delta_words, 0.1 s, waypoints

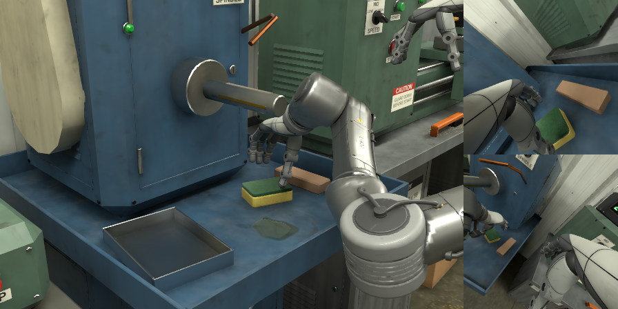R 391 193 1046, 0 100 0, -70 0 72, 104, tips 9 -10 133, 25 112 135, 7 113 135, -11 113 131. L 90 417 1017, -19 98 9, 39 16 -91, 85, tips 10 -1 134, 25 -102 135, 6 -101 135, -11 -102 131. Camera 483, 0 35 94, 100 0 0

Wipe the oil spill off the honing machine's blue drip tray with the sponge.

R right 0 tipaway 0 L left 7 down 24 near 2 close 3t500497500i500501500m500502500r500504500
